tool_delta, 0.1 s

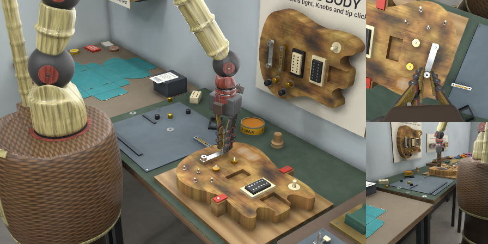R 116 776 1282, 0 100 0, -81 0 59, 15. Base. Camera 1695, -1 47 88, 100 2 0

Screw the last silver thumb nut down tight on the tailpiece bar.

R500500500500500549512 B500500500
